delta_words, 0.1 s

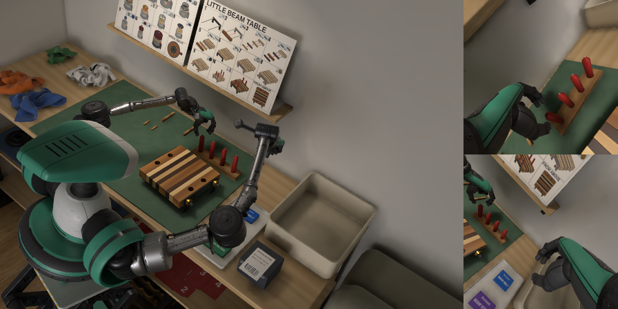R 262 1092 1205, 0 100 0, 42 0 91, 26, tips 15 26 125, 24 68 126, 7 67 125, -10 40 66, -21 39 60. L 55 1273 1524, 1 100 0, -87 1 -50, 40, tips 15 -20 124, 24 -74 125, 7 -74 125, -10 -40 66, -22 -39 60. Base. Camera 2232, 9 67 74, 99 -14 0

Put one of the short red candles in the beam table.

R right 0 open 1t500500500i500500500m500501500r500500499l500500500 L left 1 down 21 tipaway 0 open 1t500500500i500500500m500500500r500501500l501500500 B500500500
